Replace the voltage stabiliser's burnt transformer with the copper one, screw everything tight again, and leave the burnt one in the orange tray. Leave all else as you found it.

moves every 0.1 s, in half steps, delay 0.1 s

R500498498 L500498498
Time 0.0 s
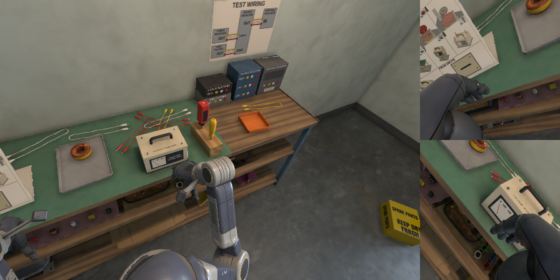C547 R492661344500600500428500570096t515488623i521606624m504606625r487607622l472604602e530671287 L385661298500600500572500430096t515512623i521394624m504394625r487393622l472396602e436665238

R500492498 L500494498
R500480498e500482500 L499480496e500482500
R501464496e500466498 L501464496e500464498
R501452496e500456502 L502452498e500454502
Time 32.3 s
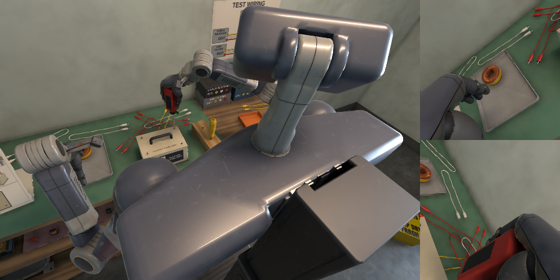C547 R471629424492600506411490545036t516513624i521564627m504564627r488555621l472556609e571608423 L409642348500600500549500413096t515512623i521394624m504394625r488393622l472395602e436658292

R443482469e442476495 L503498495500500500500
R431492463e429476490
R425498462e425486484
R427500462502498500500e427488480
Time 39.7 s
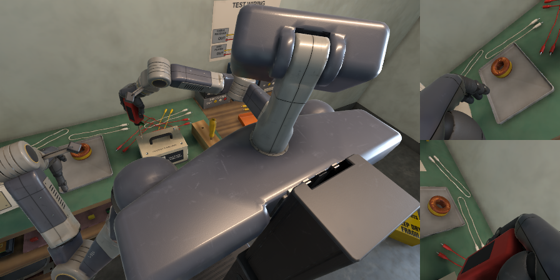C547 R441626399492599507411490544036t516513624i521564627m504564627r488555622l472556609e538601415 L397642341501600500548500413096t515512623i521394624m504394625r488393622l472395602e433653281

R536500438 L486500491e496488480
R525500454
R516500476
hold
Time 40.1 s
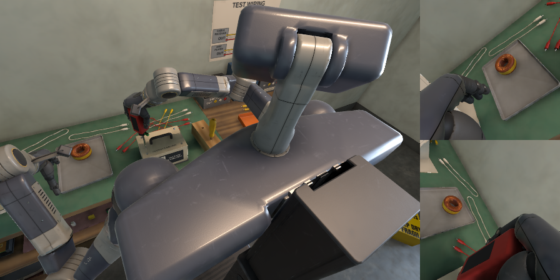C547 R448627387492599506411490545036t516513624i521564627m504564627r488555622l472556609e538601415 L394642339500600500548500413096t515512623i521394624m504394625r488393622l472395602e432651276

hold
hold
L502498498
R502498498
R501502494
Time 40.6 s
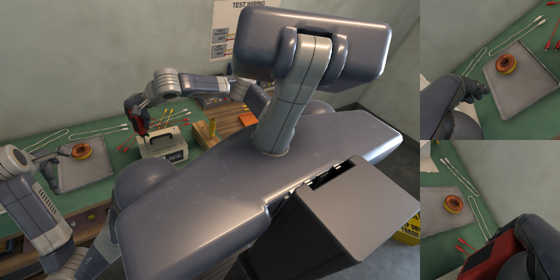C547 R448627387492600506411490545036t516513624i521564627m504564627r488555622l472556609e538601415 L394642339500600500549500413096t515512623i521394624m504394625r488393622l472395602e432651276

R500508490
R500512492
R502510498
R504510499
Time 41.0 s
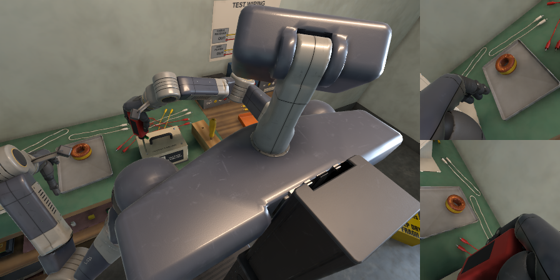C547 R447629385492600506411490545036t516513624i521564627m504564627r488555622l472556609e537603414 L394642339500600500549500413096t515512623i521394624m504394625r488393622l472395602e432651276

R504510499
R504510499
R504510499
R504512499
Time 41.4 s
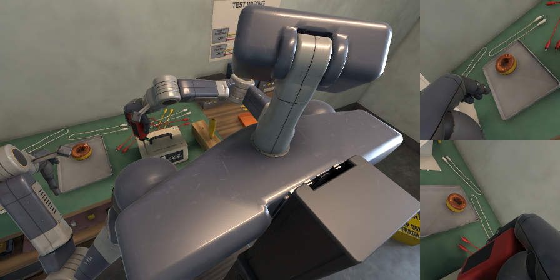C547 R448631386492599506411490545036t516513624i521564627m504564627r488555622l472556609e538604414 L394642339500600500548500413096t515512623i521394624m504394625r488393622l472395602e432651276

R504514499
R502516500
hold
R504518499
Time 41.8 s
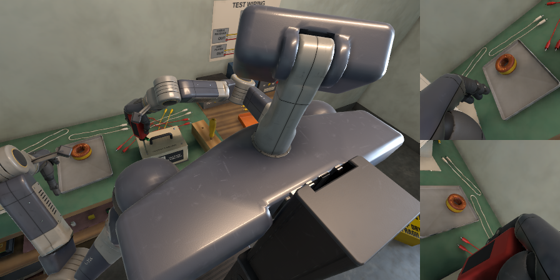C547 R447631385492599507411490545036t516513624i521564627m504564627r488555621l472556609e538604414 L394642339500600500549500413096t515512623i521394624m504394625r488393622l472395602e432651276

R504518501
hold
hold
R504516499
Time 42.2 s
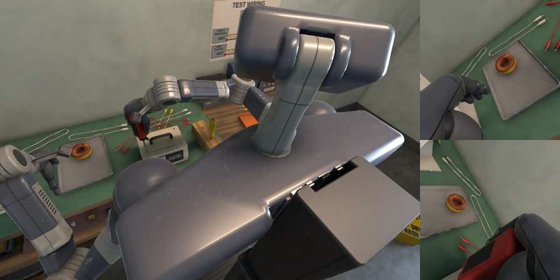C547 R447631385492599506411490545036t516513624i521564627m504564627r488555621l472556609e538604414 L394642339500600500548500413096t515512623i521394624m504394625r488393622l472395602e432651276

hold
hold
hold
R504516501
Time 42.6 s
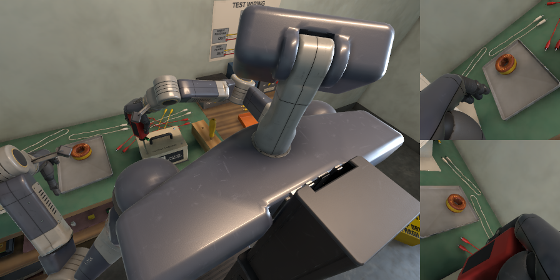C547 R447631385492599506411490545036t516513624i521564627m504564627r488555621l472556609e538604414 L394642339500600500548500413096t515512623i521394624m504394625r488393622l472395602e432651276

hold
hold
hold
hold
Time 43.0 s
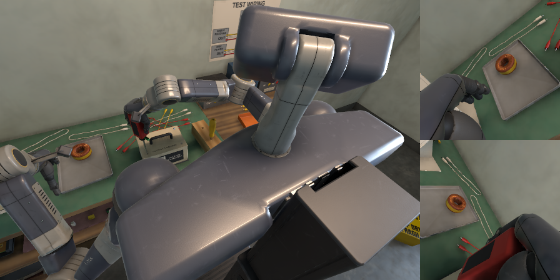C547 R447631385492599506411490545036t516513624i521564627m504564627r488555621l472556609e538604414 L394642339500600500549500413096t515512623i521394624m504394625r488393622l472395602e432651276

hold
hold
hold
hold
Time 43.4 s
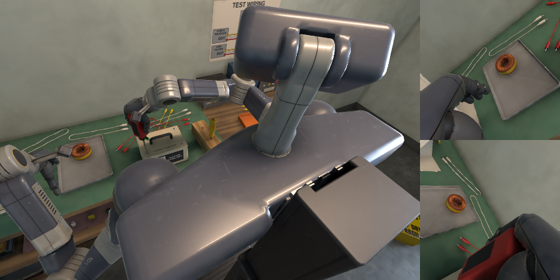C547 R447631385492599506411490545036t516513624i521564627m504564627r488555621l472556609e538604414 L394642339500600500548500413096t515512623i521394624m504394625r488393622l472395602e432651276

R504518499
hold
hold
hold
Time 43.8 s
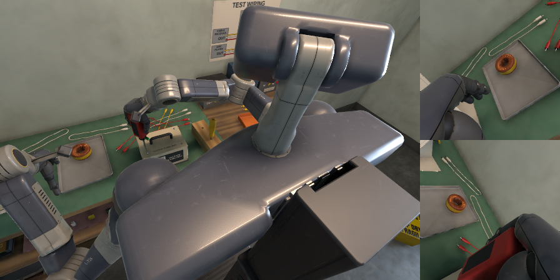C547 R447631385492599507411490545036t516513624i521564627m504564627r488555621l472556609e538604414 L394642339500600500548500413096t515512623i521394624m504394625r488393622l472395602e432651276

hold
hold
hold
hold
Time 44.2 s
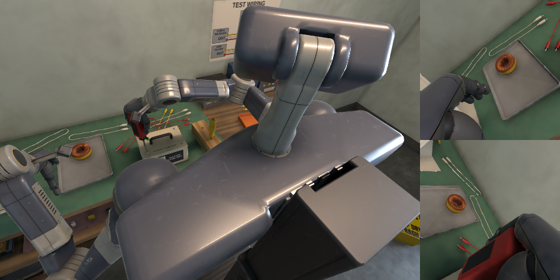C547 R447631385492599507411490545036t516513624i521564627m504564627r488555621l472556609e538604414 L394642339500600500549500413096t515512623i521394624m504394625r488393622l472395602e432651276

hold
hold
R504516501
hold
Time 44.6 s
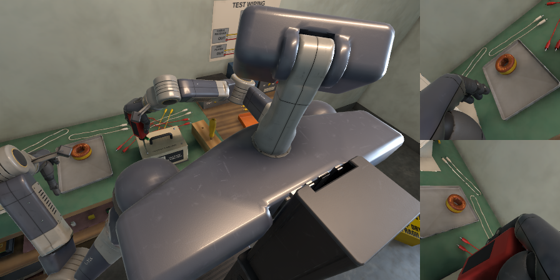C547 R447631385492599507411490545036t516513624i521564627m504564627r488555621l472556609e538604414 L394642339500600500548500413096t515512623i521394624m504394625r488393622l472395602e432651276

hold
R504518499
hold
hold
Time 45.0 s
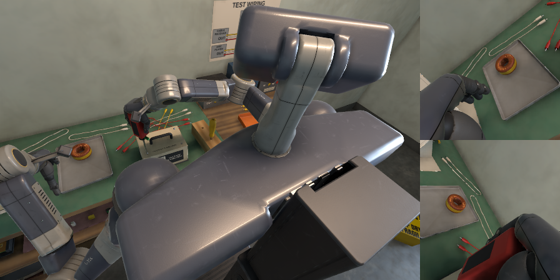C547 R447631385492599506411490545036t516513624i521564627m504564627r488555621l472556609e538604414 L394642339500600500549500413096t515512623i521394624m504394625r488393622l472395602e432651276

hold
hold
hold
R504498499
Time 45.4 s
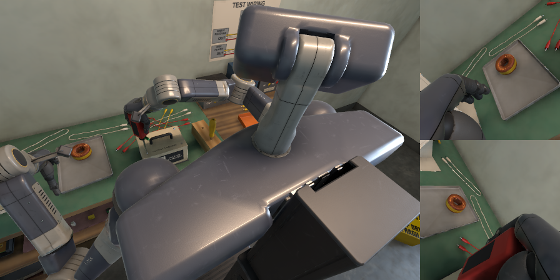C547 R447631385492599506411490545036t516513624i521564627m504564627r488555621l472556609e538604414 L394642339500600500549500413096t515512623i521394624m504394625r488393622l472395602e432651276

R507480503
R525470511
R549470521
R567482529500498502500e561504529
